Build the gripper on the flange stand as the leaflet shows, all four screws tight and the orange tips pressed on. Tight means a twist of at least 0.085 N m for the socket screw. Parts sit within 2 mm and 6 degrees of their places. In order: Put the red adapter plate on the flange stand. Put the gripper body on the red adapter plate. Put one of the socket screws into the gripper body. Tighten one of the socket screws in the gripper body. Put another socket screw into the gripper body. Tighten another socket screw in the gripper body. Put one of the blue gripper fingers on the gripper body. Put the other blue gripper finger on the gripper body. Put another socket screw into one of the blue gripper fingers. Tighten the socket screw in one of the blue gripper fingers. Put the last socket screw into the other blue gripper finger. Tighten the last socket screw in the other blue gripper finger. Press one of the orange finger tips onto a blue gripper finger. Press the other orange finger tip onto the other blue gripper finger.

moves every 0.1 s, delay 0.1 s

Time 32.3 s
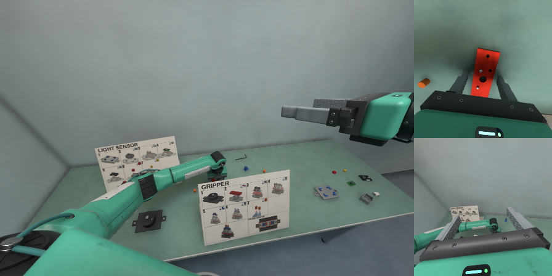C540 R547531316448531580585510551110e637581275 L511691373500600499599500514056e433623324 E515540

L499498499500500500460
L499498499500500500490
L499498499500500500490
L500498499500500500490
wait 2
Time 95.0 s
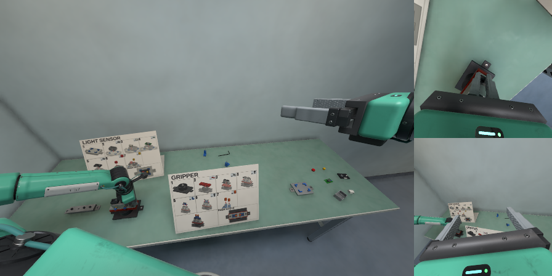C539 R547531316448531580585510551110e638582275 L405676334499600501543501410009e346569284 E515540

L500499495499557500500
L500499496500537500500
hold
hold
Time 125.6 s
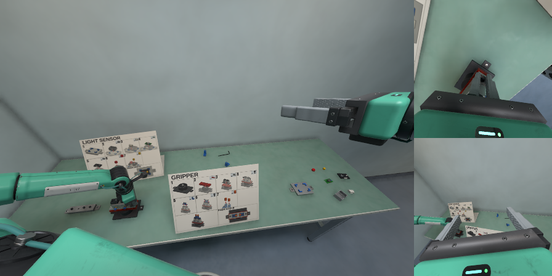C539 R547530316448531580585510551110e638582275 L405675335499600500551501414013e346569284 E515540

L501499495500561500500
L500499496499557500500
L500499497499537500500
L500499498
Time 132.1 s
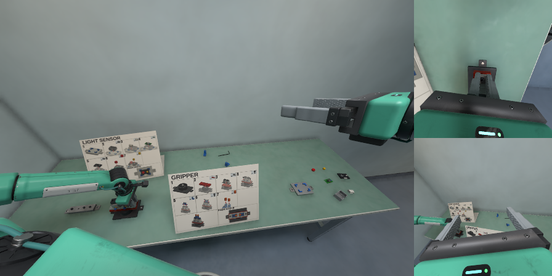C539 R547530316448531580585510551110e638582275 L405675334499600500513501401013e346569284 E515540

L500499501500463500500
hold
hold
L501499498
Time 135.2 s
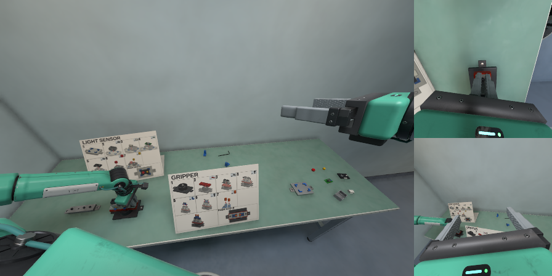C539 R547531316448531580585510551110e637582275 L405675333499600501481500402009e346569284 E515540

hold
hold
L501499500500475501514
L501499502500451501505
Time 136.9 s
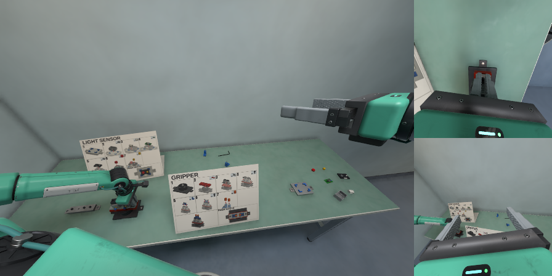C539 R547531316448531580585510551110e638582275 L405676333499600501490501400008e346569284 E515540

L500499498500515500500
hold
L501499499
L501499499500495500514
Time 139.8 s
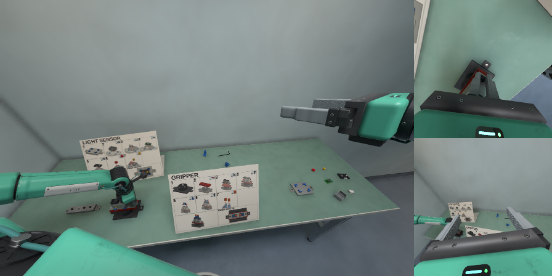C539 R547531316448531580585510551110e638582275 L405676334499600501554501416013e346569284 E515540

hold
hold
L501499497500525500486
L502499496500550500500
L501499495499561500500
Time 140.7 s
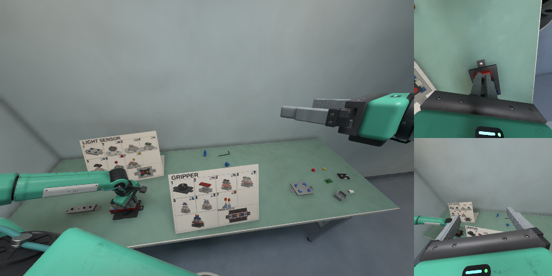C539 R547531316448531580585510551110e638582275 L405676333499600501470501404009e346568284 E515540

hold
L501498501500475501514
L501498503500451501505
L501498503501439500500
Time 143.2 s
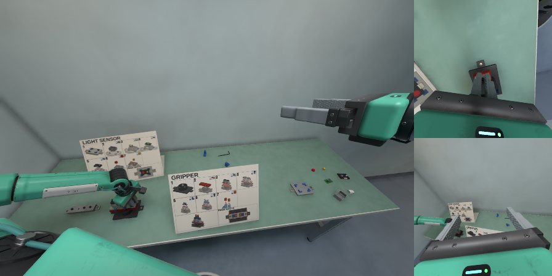C539 R547531316448531580585510551110e638582275 L405676333499600501469500405008e346569284 E515540

L501498502501451501505
L500498502501439500500
L499499502501443500500
L500499501501464500500
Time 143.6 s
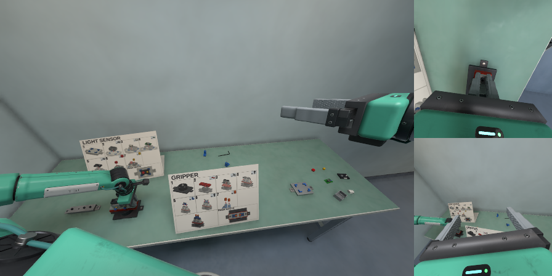C539 R547531316448531580585510551110e638582275 L405675334499600501524501403013e346569284 E515540

L501499500500486500500
hold
hold
hold
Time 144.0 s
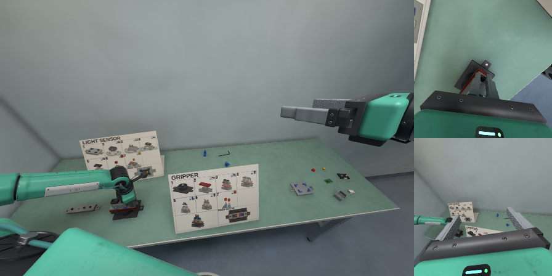C539 R547531316448531580585510551110e638582275 L405676335499600500554501416013e346570284 E515540

hold
hold
hold
L500500498
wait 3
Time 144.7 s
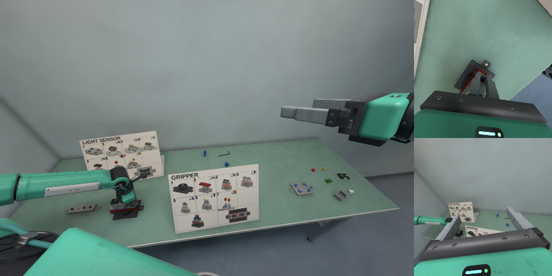C539 R547531316448531580585510551110e638582275 L405676334499600500554501416013e346570284 E515540

L502499498500524500487
L502499496500549500500
L502499495500561500500
L501499496499557500500e499497501
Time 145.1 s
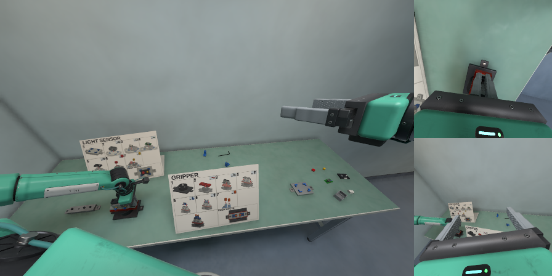C539 R547531316448531580585510551110e638582275 L405676334499600501512501401008e346570284 E515540

L500499497499536500500e500496503
L500499498500514500500
hold
hold
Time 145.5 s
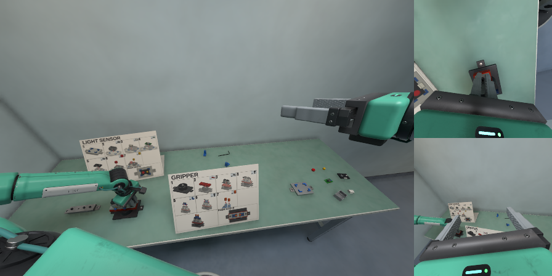C539 R547531316448531580585510551110e637582275 L405676333499600501468501405008e346568284 E515540

L501499500500475500514
L501499502500450500505
L501499503501439500500
L499499502501443500500
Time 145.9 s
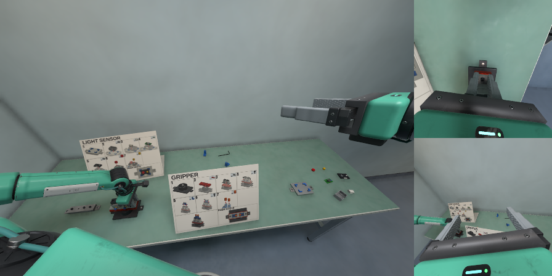C539 R547531316448531580585510551110e638582275 L405676334499600501514501401013e346568284 E515540

L499498501501463500500
L500498500500485500500
L501499499
hold
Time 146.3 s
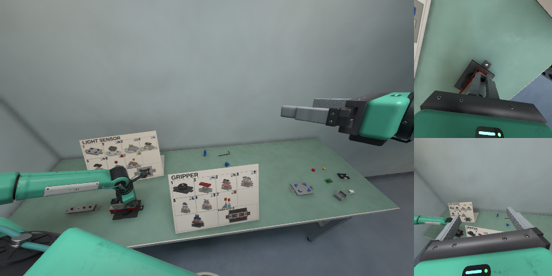C539 R547531316448531580585510551110e638582275 L405675335499600501555501416013e346569284 E515540

hold
hold
L501499497500525500486
L501499496500550500500
L501499495499561500500
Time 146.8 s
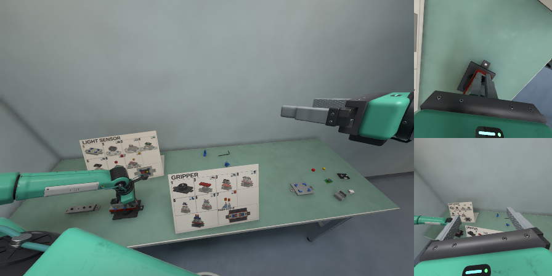C539 R547531316448531580585510551110e638582275 L405676334499600501534501406009e346569284 E515540

L500499495499558500500
L500499497500537500500
L500499498500514500500
hold
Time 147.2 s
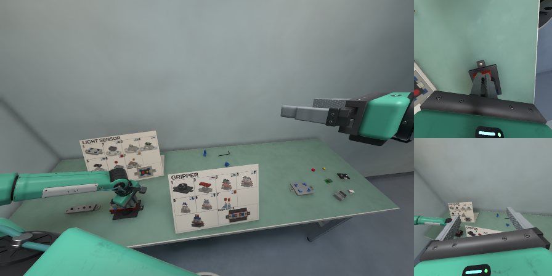C539 R547531316448531580585510551110e637582275 L405676333499600501469501405009e346568284 E515540

hold
L501499501500475501515
L501499502501451501505
L500499502501439500500
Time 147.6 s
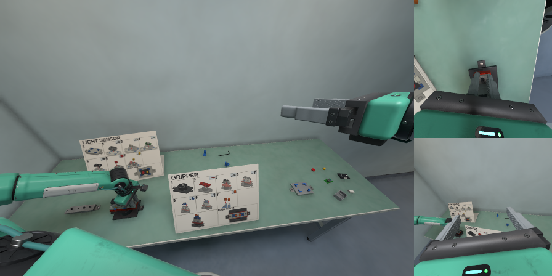C539 R547531316448531580585510551110e638582275 L405676334498600501491500400023e346569284 E515540

L499499502501442500500
L500498501501463500500
hold
L500499499500498500500
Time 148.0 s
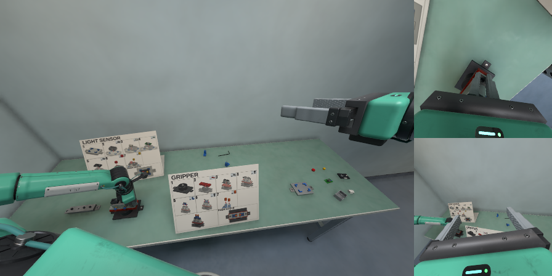C539 R547531316448531580585510551110e638582275 L405675335499600501554501416014e346569284 E515540

L500499499
hold
L501499499500505500486
L501499497500525500500
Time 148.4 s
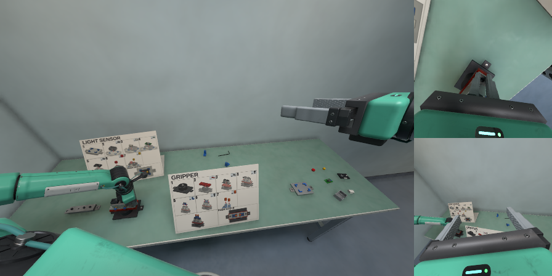C539 R547531316448531580585510551110e638582275 L405675335499600500554501416014e346569284 E515540

L502499496500547500500
L501499495499559500500
L500499495499558500500
L500499497499537500500
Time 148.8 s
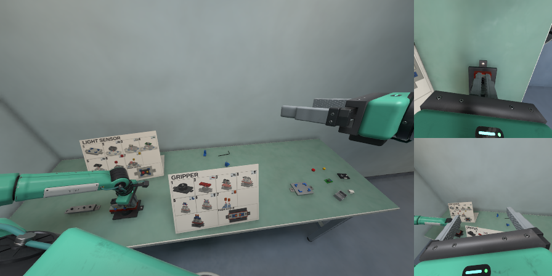C539 R547531316448531580585510551110e638582275 L405676334499600501490501401008e346569284 E515540

L500499498500514500500
hold
hold
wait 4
L500499499500500500514
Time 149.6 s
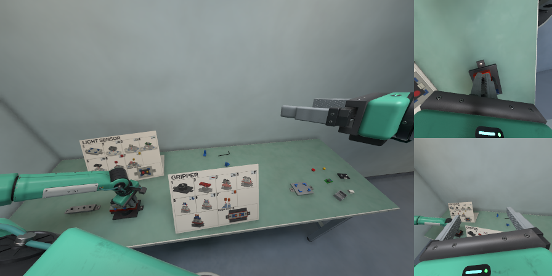C539 R547531316448531580585510551110e637582275 L405676333499600501468500405008e346569284 E515540

L500499499500500500505
L500499499500497500500
L501499500500478500500
L501499501501455500500
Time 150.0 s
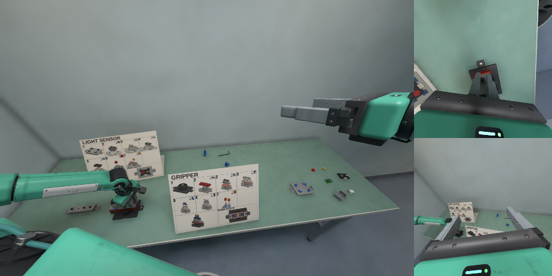C539 R547531316448531580585510551110e637582275 L405676333499600501470500405013e346569284 E515540

L501499503501442501500
L500499503501443501500
L500499501501462500500
L500499499501484500500
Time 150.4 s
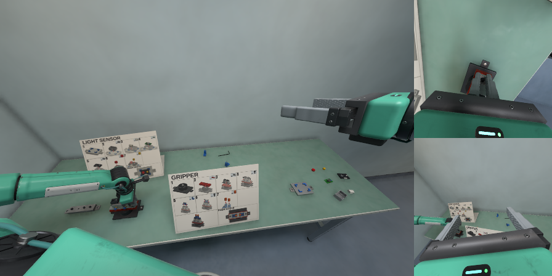C539 R547531316448531580585510551110e638582275 L405676334498600500541501409013e346570284 E515540

hold
hold
L501499499500510500487
L501499498500520500500
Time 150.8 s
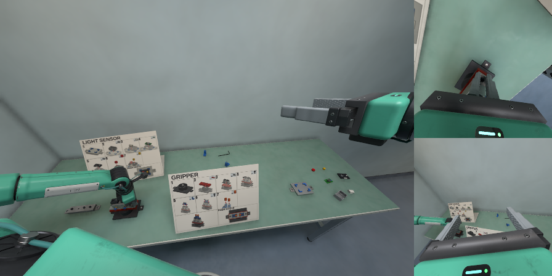C539 R547531316448531580585510551110e638582275 L405676335498600501553502415013e346570284 E515540

L501499498499524500500
L501499498499524500500
L501499498500524500500
L500499499500496500500
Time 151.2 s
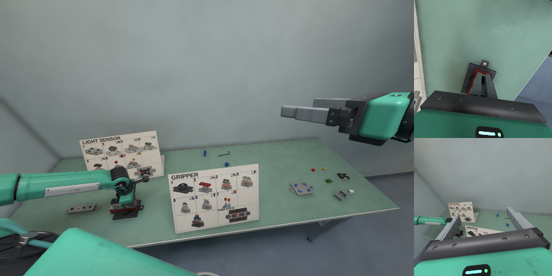C539 R547531316448531580585510551110e637582275 L405676334498600500525501403008e346570284 E515540

L500499500
hold
hold
hold
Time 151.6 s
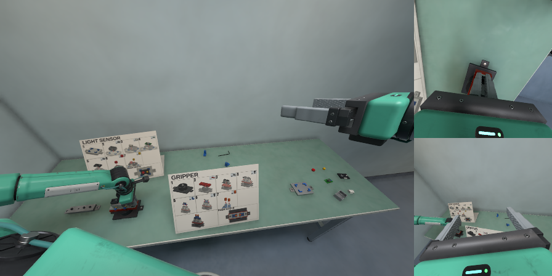C539 R547531316448531580585510551110e638582275 L405676334498600500528500404008e346570284 E515540

L501499498500500500514
L501499498500500500508
L500499499
hold
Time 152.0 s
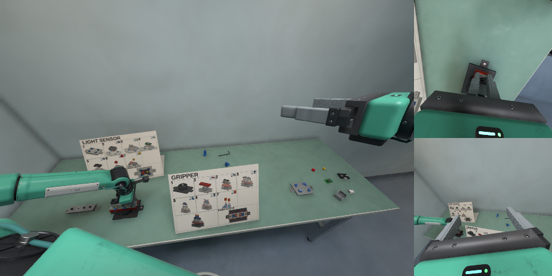C539 R547531316448531580585510551110e637582275 L405676334499600500528500404016e346570284 E515540

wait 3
L501493499500500500511
L501486499
L501478499
L500472498500499500500
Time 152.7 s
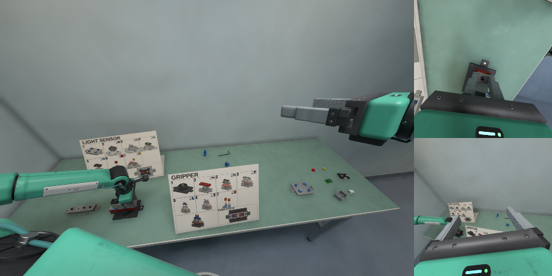C540 R547531316448531580585510551110e638582275 L405673334499600500528500404027e346569283 E515540

L495469498501492500500
L489470498501483500500
L482477499500474500500
L476485499500469500500
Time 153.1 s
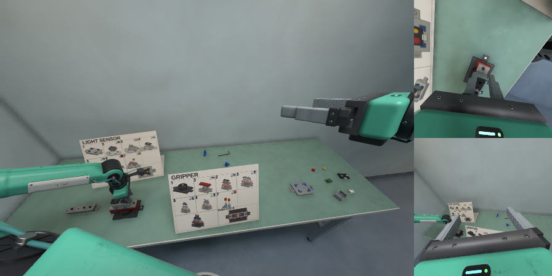C539 R547531316448531580585510551110e637582275 L403661334499600501540501408027e344561279 E515540

L472492499500468500500
L471495498500467501500
L471497498500467501500
L472498498500467500500
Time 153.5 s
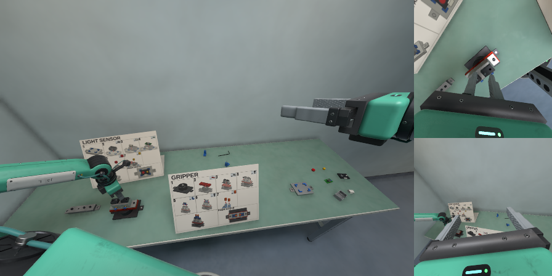C539 R547531316448531580585510551110e638582275 L392657334499600500576501436027e342553273 E515540

L471499499501467500500
L472500498501467500500
L471501498500467501500
L472502498500468501500e499496493
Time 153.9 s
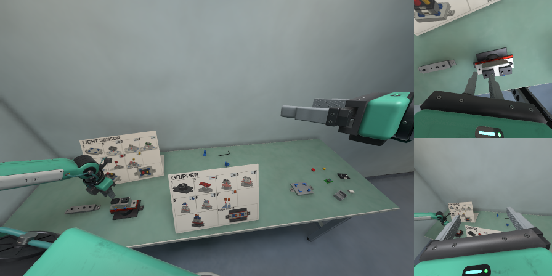C539 R547531316448531580585510551110e638582275 L379657334499600500598501479027e342547269 E515540

L471502498501468501500e499497493
L472502499501467500500
L472502498500467500500
L472503498500467500500
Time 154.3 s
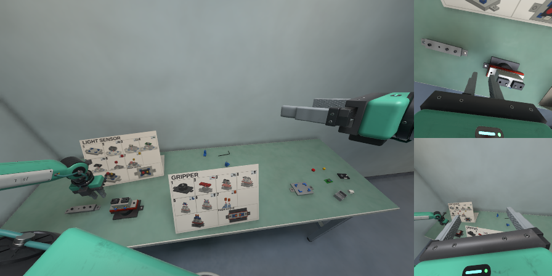C539 R547531316448531580585510551110e638582275 L367659333499600500596501527027e342545266 E515540

L472503499501468501500
L472504499501468501500
L472505498500467500500
L472506498500467500500
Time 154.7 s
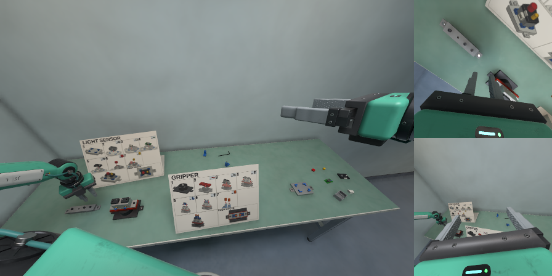C539 R547531316448531580585510551110e638582275 L355661333499600500573501568027e342543265 E515540

L472507498500467501500
L473507498500468501500
L474509499501467500500
L475511499501468500500
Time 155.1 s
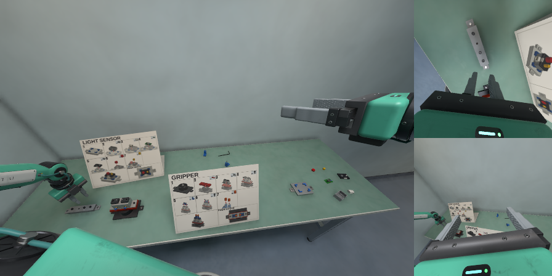C539 R547531316448531580585510551110e638582275 L343664333500600499533501594027e342544266 E515540

L479512498500472501500
L484514498500477501500
L489518498501487501500
L493520498
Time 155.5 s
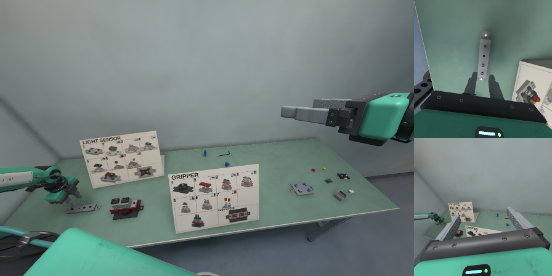C539 R547531316448531580585510551110e638582275 L334670333500600500492500600027e342547269 E515540

L498513499500500500500
hold
hold
hold
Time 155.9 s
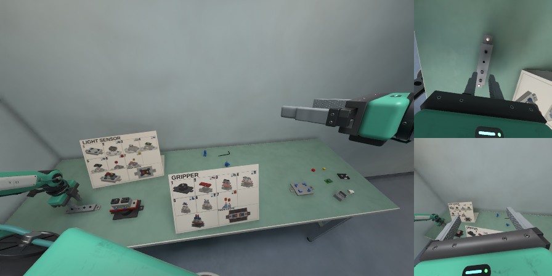C539 R547531316448531580585510551110e638582275 L332676332500600500488500599027e342551271 E515540

hold
L501513498500499500500
L501525498
L501524498
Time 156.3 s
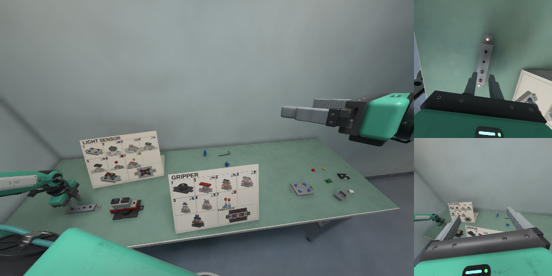C539 R547531316448531580585510551110e638582275 L332677333500600500488500599027e342552272 E515540

L500513499
L501508498
L501507498
hold
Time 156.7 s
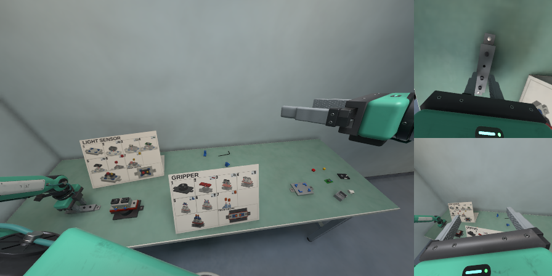C540 R547531316448531580585510551110e638582275 L332685332500600500487500599027e343557275 E515540

hold
hold
L500499499500500500473
L499499498
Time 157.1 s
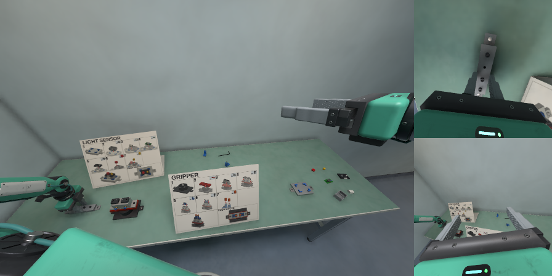C539 R547531316448531580585510551110e638582275 L332687332500600500487500599027e343558276 E515540

hold
L500499499
hold
hold
L501493499
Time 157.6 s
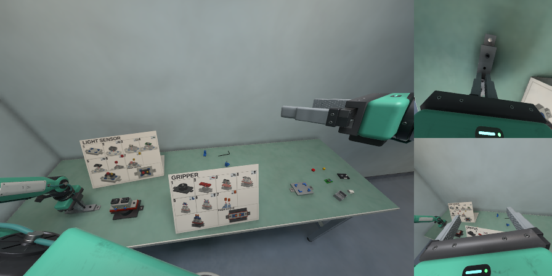C539 R547531316448531580585510551110e638582275 L332687332500600500487500599009e343559276 E515540

L501486499
L501478499
L502470498
L509461498e497478483
